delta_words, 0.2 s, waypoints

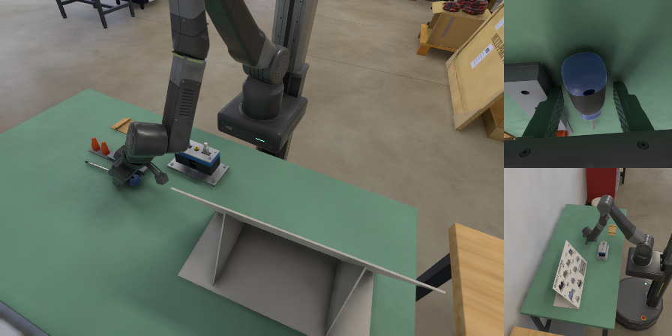R -329 595 524, -51 83 22, -40 0 -92, 50. Base. Camera 612, 5 71 70, 100 -7 0

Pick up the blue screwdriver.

R right 0 tipaway 0 close 40 B500499500
